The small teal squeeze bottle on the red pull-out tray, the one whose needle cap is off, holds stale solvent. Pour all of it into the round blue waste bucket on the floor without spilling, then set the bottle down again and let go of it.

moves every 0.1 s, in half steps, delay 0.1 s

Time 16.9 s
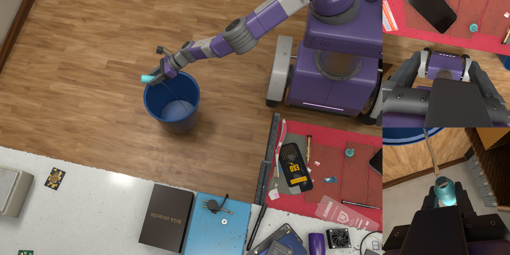C569 R422833427417550474515477404034e516748420 L614726329500600500403500524094e657648388

R496492500503494534500
R498492498501496536500
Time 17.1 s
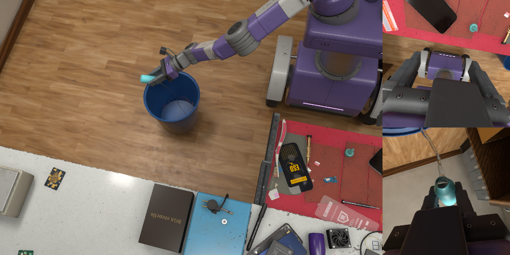C569 R422832427413540473521480404034e518752421 L614726329500600500403500524094e657648388

R498492500497498536500
R498492502495500534500
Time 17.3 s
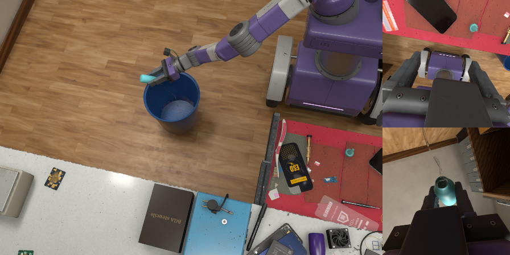C569 R422832427408528471525483405034e520757423 L614726329500600500403500524094e657648388

R500492500497500526500
R500496500499500516500
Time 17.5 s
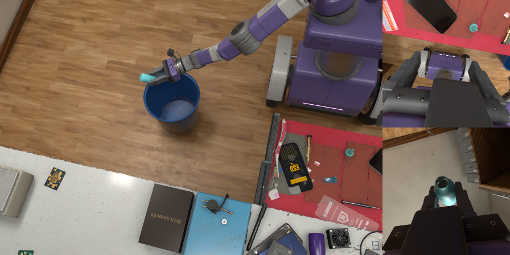C569 R421831427406516471527485405034e522762428 L614726329500600500403500524094e657648388

R500498500498500508500
hold
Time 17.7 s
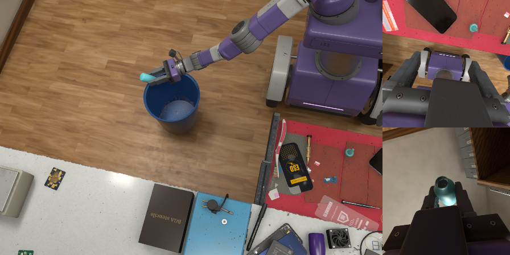C569 R421830427405512471527486405034e523765431 L614726329500600500403500524094e657648388

hold
hold
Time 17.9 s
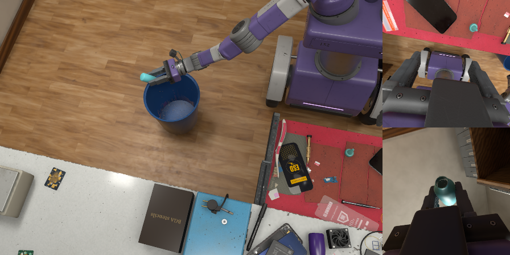C569 R421830427405511471527486405034e523766432 L614726329500600500403500524094e657648388

hold
hold
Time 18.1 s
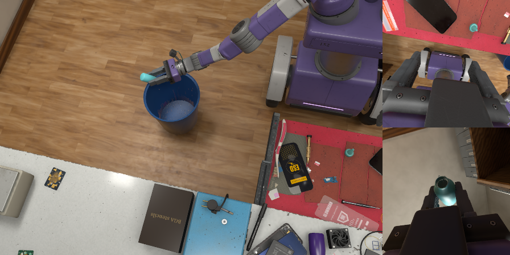C569 R421830427405511471527485405034e523766432 L614726329500600500403500524094e657648388

hold
hold
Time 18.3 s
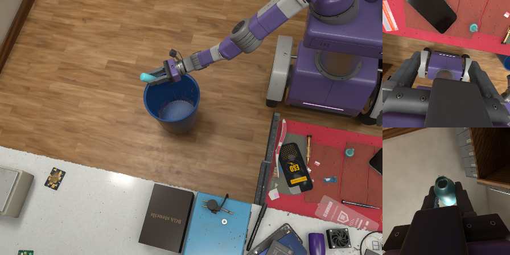C569 R421830427405511471527485405034e523766432 L614726329500600500403500524094e657648388

hold
hold
